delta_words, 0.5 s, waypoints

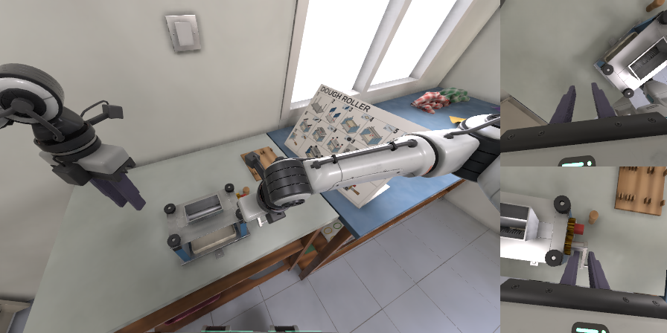R 20 445 244, -14 94 32, 91 0 41, 20. L -289 349 219, 0 100 0, 98 0 -19, 37. Base. Head 0 46. Camera 526, 0 72 70, 100 0 0

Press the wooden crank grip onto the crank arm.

R right 4 up 25 near 9 tipaway 0 B500500500 E499500
